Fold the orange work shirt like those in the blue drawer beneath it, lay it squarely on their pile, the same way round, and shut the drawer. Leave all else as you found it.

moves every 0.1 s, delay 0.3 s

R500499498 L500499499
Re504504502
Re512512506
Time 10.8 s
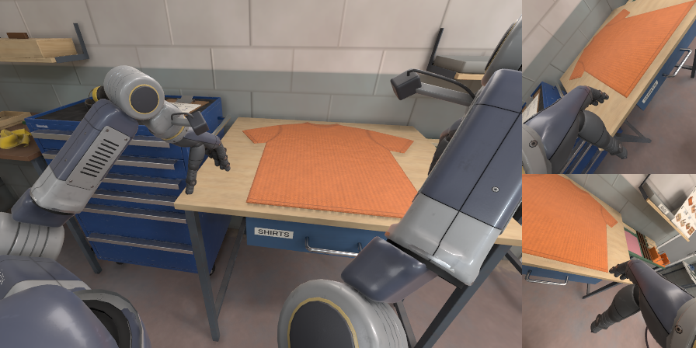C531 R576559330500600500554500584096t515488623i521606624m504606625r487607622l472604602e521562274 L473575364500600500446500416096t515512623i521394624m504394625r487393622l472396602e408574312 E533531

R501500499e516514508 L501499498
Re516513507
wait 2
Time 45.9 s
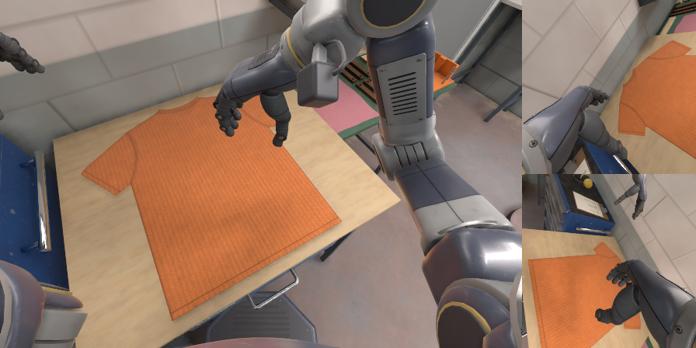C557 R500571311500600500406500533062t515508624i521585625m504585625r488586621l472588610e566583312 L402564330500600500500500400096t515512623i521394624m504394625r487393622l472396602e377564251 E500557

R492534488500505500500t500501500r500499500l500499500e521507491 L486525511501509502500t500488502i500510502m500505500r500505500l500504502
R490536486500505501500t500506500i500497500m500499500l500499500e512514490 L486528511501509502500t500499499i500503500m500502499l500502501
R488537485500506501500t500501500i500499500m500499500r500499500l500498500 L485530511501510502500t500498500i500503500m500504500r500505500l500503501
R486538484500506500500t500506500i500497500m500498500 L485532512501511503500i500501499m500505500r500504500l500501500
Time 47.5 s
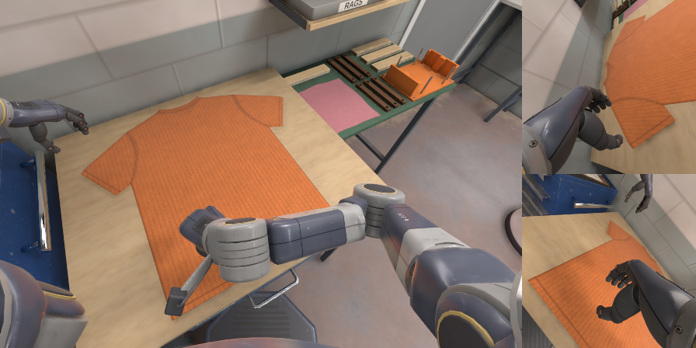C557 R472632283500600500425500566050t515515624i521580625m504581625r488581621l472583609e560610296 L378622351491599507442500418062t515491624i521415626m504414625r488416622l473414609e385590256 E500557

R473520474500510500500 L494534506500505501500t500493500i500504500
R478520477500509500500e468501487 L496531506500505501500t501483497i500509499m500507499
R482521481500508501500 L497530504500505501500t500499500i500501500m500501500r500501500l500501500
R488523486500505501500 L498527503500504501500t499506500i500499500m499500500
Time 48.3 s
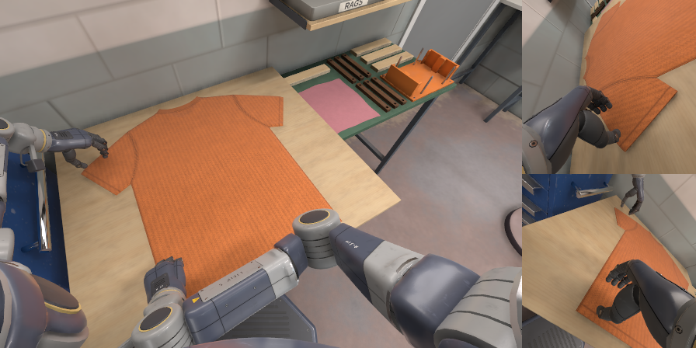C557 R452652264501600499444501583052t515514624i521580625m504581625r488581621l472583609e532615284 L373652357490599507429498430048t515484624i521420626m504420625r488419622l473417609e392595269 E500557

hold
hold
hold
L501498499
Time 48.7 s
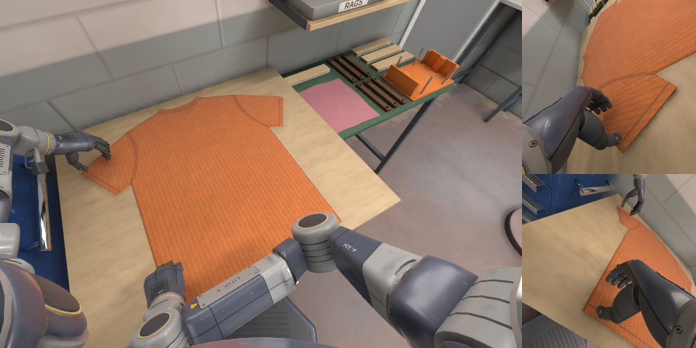C557 R451654263501600499444502583052t515514624i521580625m504581625r488581621l472583609e532616282 L373654357490599507428498431051t515486624i521420626m504420625r488419622l473417609e393595271 E500557

hold
hold
L502498499
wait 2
R501503500 L501502498
R501506500499500500500 L501505499
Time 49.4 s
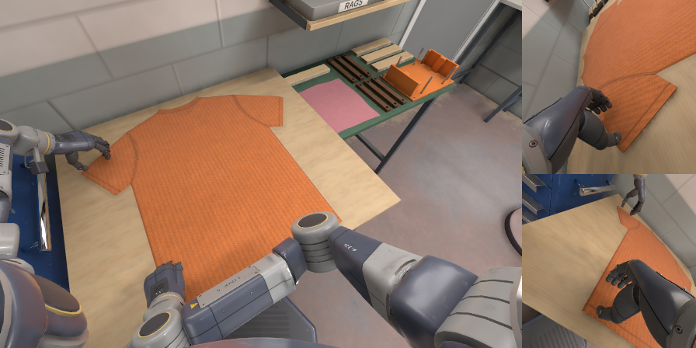C557 R451654263501600499444502583052t515514624i521580625m504581625r488581621l472583609e532616283 L373654357490599507428498431051t515486624i521420626m504420625r488419622l473417609e393595271 E500557

R501508500 L501507499499500501500
R500508500 L501508499498500501500
R501507499500500499500 L502508499
R501506499 L501506499499500500500
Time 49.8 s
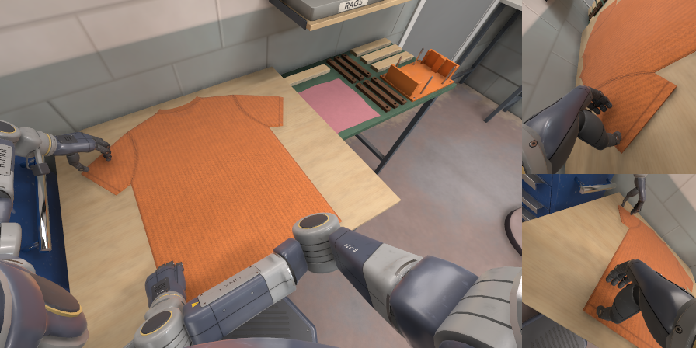C557 R451656263501600498444502583052t515514624i521580625m504581625r488581621l472583609e533617282 L373656357490599507428498431051t515486624i521420626m504420625r488419622l472417609e393595271 E500557

R501504499
R501504499499500500500
Li501499500
Ri500501500
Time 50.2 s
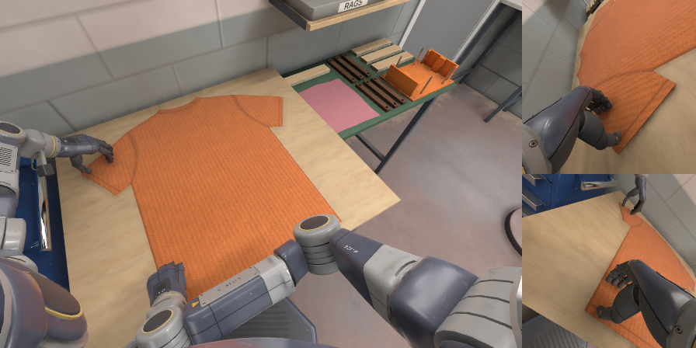C557 R451659264502600498444502583052t515514624i521580625m504580625r488581621l472583609e533617282 L373658358490599505428497431051t515486624i521421625m504420625r488419622l472417609e394595274 E500557

Li501498500
Ri500502500 L501503498498500501500
R501503498498500498500m500501501 L501503499497499503500e498497500
R501503499496500497500i500501500r500496500l500496500 L502503499496499504500t500498500i500501500m500502500r500503500l500502500
R500503500t500511499i500495500m500497500r500493500l500494500e499497503 L502503499497500503500t500493499i500503500m500501500r500506500l500506500
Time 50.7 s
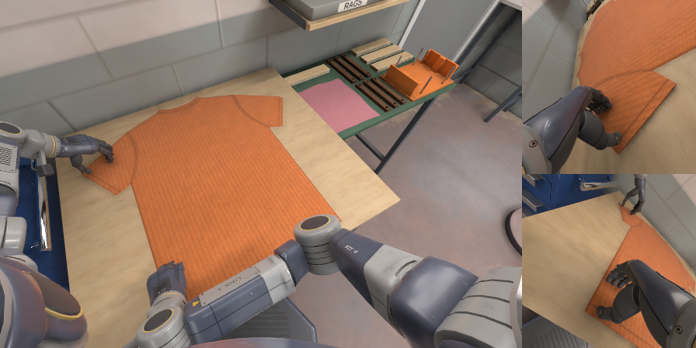C557 R451659264501600498445502583051t515513624i521579625m504580625r488581621l472583609e533617282 L373658358490599506428497431051t515486624i521421625m504420625r488419622l472417609e394595274 E500557

R500504501t501523496i500488499m500494499 L502504500498500502500t500497500m500503500r500503500l500502500
R500504501t503534491i500482497m500490499r500496500l500496500 L502504500t500494500i500503501m500502500r500505500l500505500
R500504500t503531489i500480496m500489498r500495500l500495500 L502504499t501485498i500508500m500505500
R500503500t502519493i500485497m500490499r500493500l500493500 L502504499t500497501i500503501
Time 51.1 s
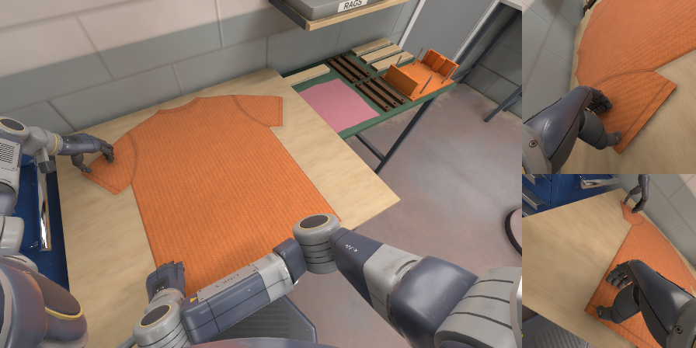C557 R450659264503600496445505583049t515516624i521579625m504579625r488577621l472579609e532617283 L373658358487599502428492431047t515484624i521422625m504421625r488422622l472420609e393594275 E500557

R500502501t498478508i500507503m500500503r500497500l500497500 L502504500t500499500m500501500r500504500l500504500
R500501501i500511503m500503503 L502504500t500491498i500507499m500504499r500505500l500505500
R500501501t498480507i500510503m500502503r500499500l500499500 L503504500t500498500i500503500m500504500r500505500
R499502502i501507502 L503504500i500503501m500504501l500503500
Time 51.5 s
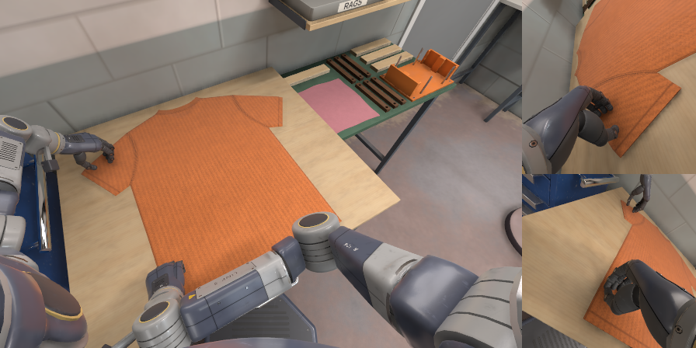C557 R450659265503600495445506583000t518550615i521559622m504567622r488571621l472573609e532616283 L374658359487599502429492430031t516473623i521428625m504426625r488426622l472425609e393594275 E500557

R499503502t500502500i501502502m500498502r500496500l500496500 L502503500t499501501i500501501m500503501r500504500l500504500
R499503502t500508498i500500501m500501500r500494500l500494500 L502503499t500499501i500501501m500504501
R499503502t501519495i500495499m500498499 L502503500t500497501i500502501m500505500r500505500l500505500
R499503502t503530489i500489496m500495498r500496500l500496500 L502503500t500497500i500502501m500505500
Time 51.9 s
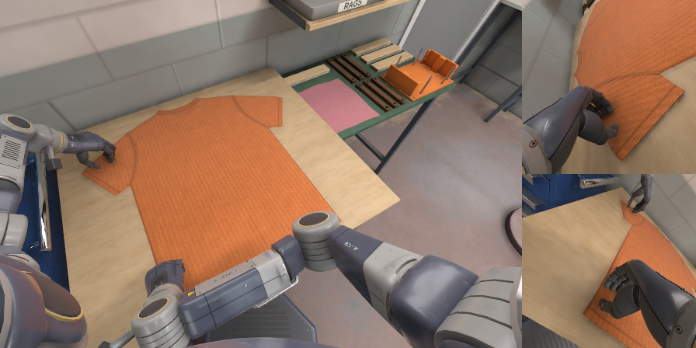C557 R449659266503600495445506583024t515527625i521566625m504566625r488569621l472571609e532616283 L375659360486599502429491430025t515472624i521434624m504430625r488432622l472429609e394594276 E500557

R499503501t504530486i500486495m500493498 L502503500t500494498i501500500m500502499r500504500l500505500
R499502501t503520490m500493498r500498500l500498500 L502503500t502481494i500507498m500505498r500504500l500505500
R499501501i499489496r500498500l500497500 L503503500t503470487i499513495m500508496r500504500
R499501502t503514493i499488496m500495499r500497500 L503502500t504471486i499514495m500509497
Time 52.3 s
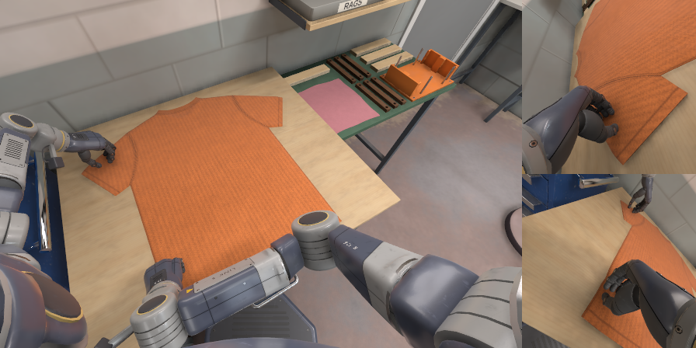C557 R449659267503600495445506583001t516545620i521559623m504563623r488563621l472565609e531616284 L376658361486599502429491431018t515470625i521439625m504435625r488437622l472435609e394594276 E500557

R500501502r500497500l501497500 L503501500t503481490i499511495
Rt503515492i499487495m501495499l501497500 Lt500513506i501496502m500497503r500501500l500501500
Rt503516491i498486495m501495498r500498500 Lt500513506i501498502m500499503
Rm501494498r500498500l500498500 Lt500508505r500505500l500505500
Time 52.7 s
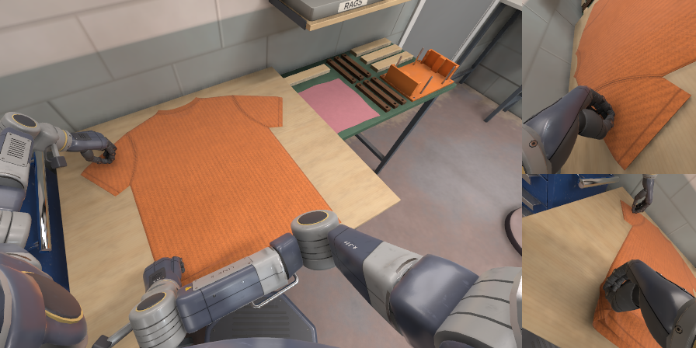C557 R448659268504600495444506583000t516552617i521557623m504558623r488560621l472562609e531615284 L377659361486599501429491430000t515451618i520444623m504443622r488441622l472440609e395594277 E500557

Rt503517491 Lt500500502i500499502m500503501l500506500
R500502500i500485494l500499500 Lt500497501i500500502m500504501r500505500l501506500
Rm500493498r500499500l500499500 Lt500496500i500500501m500504500r500505500l501506500
R501502500t503518490 Lt500495500i500502501m500505500r500505500l500505500
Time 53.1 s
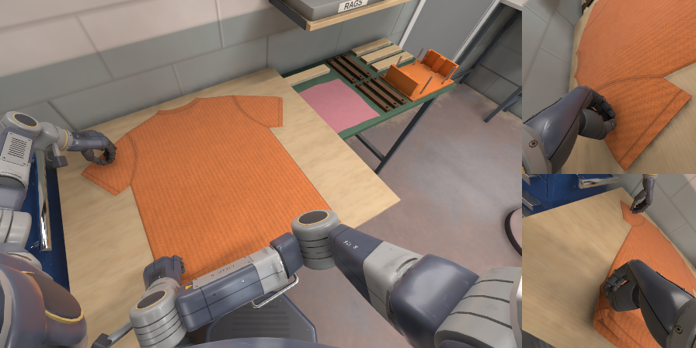C557 R448659268503600495444506583000t516552618i520557624m504557623r488557621l473559609e531615284 L377659362486599501429491430002t515461624i521445624m504443625r488443622l472441610e395594277 E500557

Ri498485494m500493497r500499500l500499500 Lt500494500i500503501m500505500r500505500
Ri498485494r500498500l500499500 Lm500505500
Ri498484494m501493497l500499500 Li500505499m500505500
Rt504519489l500499500 Lt501484495i500506498m500503498
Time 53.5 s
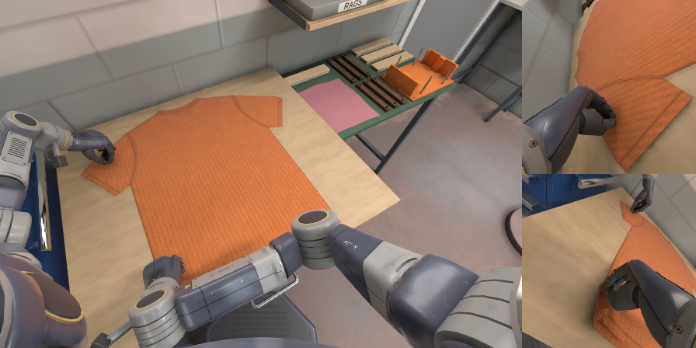C557 R447659269503600495445506583000t516552619i522557624m504557624r488556621l473557609e531615284 L377659362486599501429491430000t515458625i521447625m504448625r488450622l472449610e395594277 E500557

Ri498484493m501492497 Lt503470488i499513494m500507496
Rl500499500 Lt505458479i498520491m501510494
Lt506460478i498520490m501510494
Rt503520489r500499500
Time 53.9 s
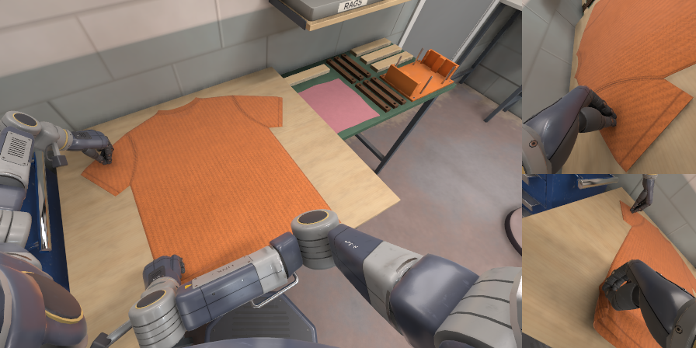C557 R447659269503600495445506583000t516552619i522556624m504557624r488554621l473556609e531615284 L377659362486599501429491430000t514458626i521449626m504452626r488453622l472451610e395594277 E500557

Lt506463480
Ri497484493 Lt507466481
Rm500491496l500499500
Rt504520488
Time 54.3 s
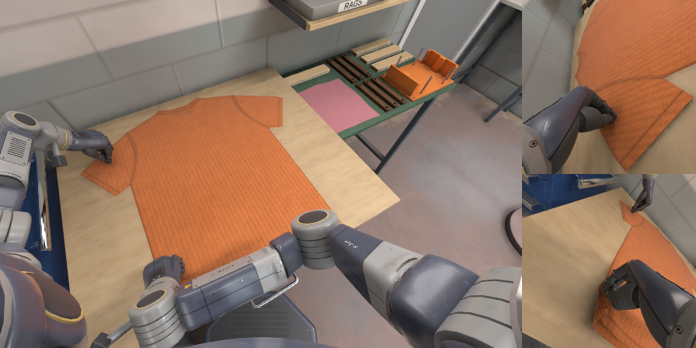C557 R448659269503600495445506583000t516552619i523556624m504557625r488553621l472555609e531615284 L377658362486599502429491430000t513450623i521449626m502451625r488453622l472451610e395594277 E500557

Rt504520488i499482492
hold
hold
hold
hold
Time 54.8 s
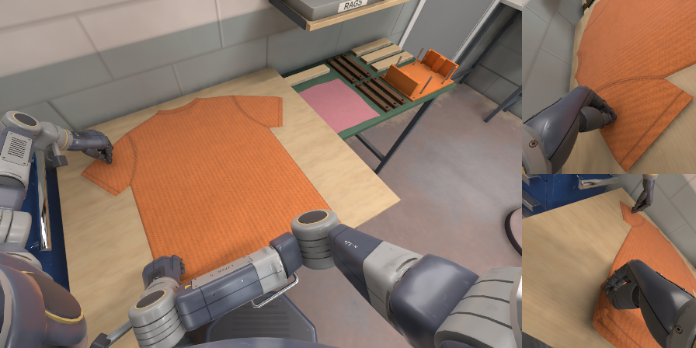C557 R447659269503600495444506583000t515552619i519557625m503556625r488553621l472554609e531615284 L377659362486599502429491430000t512449623i521449626m502451625r488453622l472451610e395594277 E500557

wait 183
L500500498500500500500t507471484i498518491m503508495r500499500
L500498497501500499500t505485493i498511495m503505497r500498500l500498500
L500496497502500498500t503509500i500497499m501494500r499489501l499491500
L500495497t502509501i500500499m500498499r500495500l500496499
L500496497501500499500t502515501i500493499m500489501r500490500l500489500
L500497497501501498500t502510502i500498500m500496500r500498499l501496500
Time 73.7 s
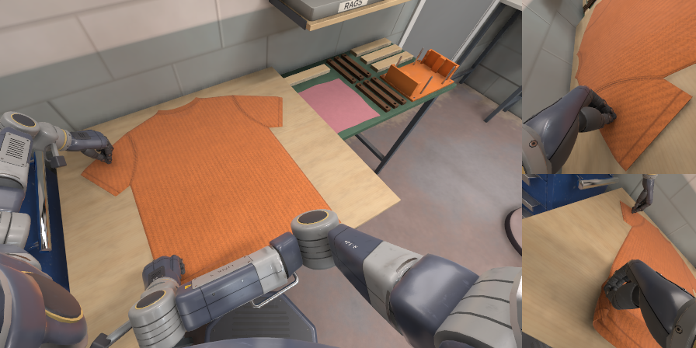C557 R448659269503600495444506583000t515552619i518558625m503556625r488553621l472554609e531615284 L377658361487599502429492430000t513450623i521447626m503450626r488452622l472450609e395594276 E500557

L500498498502501498500t501514501i500490500m501490500r500490500l500492500
L499498498t500505500i500497500m501497499r500496500l501497500
L499499497501500498500t500511500i500490500m501490500r500491500l500492500
L498498496501500498500t500503500i500497500m500497500r500497500l500496500
